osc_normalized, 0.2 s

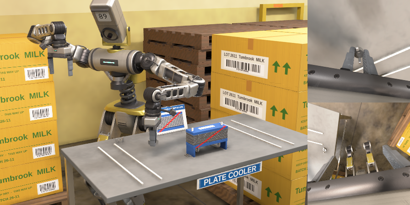R 397 -69 328, 0 0 -100, 0 -100 0, 110. L 398 442 65, 0 0 -100, 96 29 0, 20. Base. Camera 1770 1291 658, -82 -51 -25, -52 85 -2

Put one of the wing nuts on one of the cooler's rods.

[0.000, 0.000, 0.000, 0.000, 0.000, 0.000, -1.00, -0.071, 0.102, 0.114, -0.001, 0.001, 0.153, 0.86, 0.000, 0.000, 0.000]
